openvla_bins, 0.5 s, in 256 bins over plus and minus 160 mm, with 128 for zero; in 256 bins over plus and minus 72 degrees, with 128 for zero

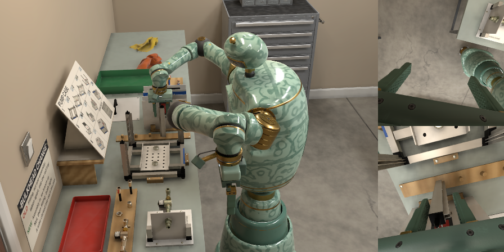R -132 -58 2117, 2 85 52, -100 4 -2, 46. L 107 190 1218, 3 85 52, -5 -52 85, 110. Base. Camera 1187, -3 -85 -52

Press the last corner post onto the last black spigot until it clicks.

128 129 128 128 128 128 0 128 128 128 128 128 128 255 128 128 128
